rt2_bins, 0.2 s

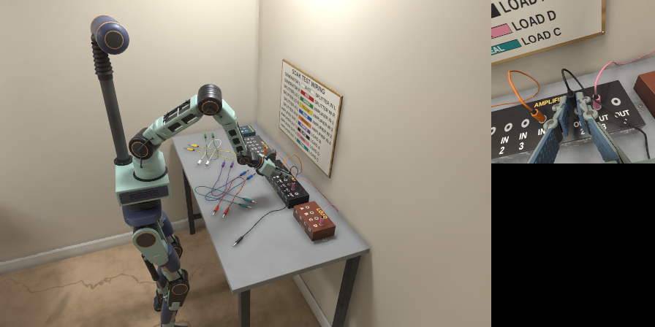R 667 -55 116, 81 4 -59, 5 -100 0, 14. Base. Camera 41 -1360 1098, 25 80 -54, 95 -30 0

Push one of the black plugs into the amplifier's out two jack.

0 127 128 117 128 127 128 255 128 128 128
